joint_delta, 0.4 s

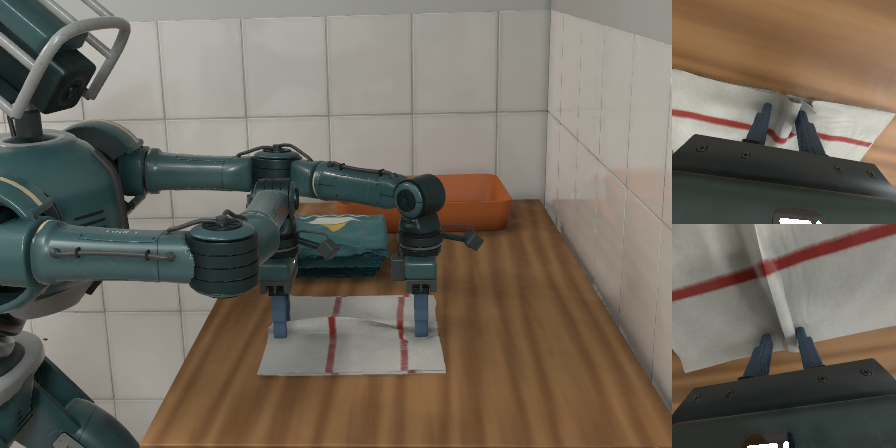R joints 88 7 -90 97 -92 90 -91, 382 52 14, 0 0 -100, 0 -100 0, 34. L joints 87 4 -86 44 85 -91 -140, 603 54 15, 0 0 -100, 0 -100 0, 34. Torso joints 258. Base. Camera 588 -1308 564, -8 96 -27, 100 7 -3

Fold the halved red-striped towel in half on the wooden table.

R496502496501495496500493 L495497498494499502497494 B500500500
